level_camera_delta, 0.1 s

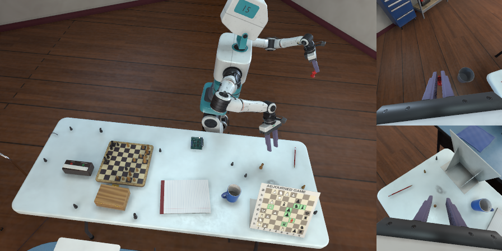R 535 1169 815, 27 88 -39, -82 0 -57, 44. L 964 1075 1431, 57 80 -16, -27 0 -96, 13. Base. Camera 2173, 3 77 64, 100 -4 0

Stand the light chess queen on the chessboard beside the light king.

R506552512500500500500 L500500500500500500487 B500500500
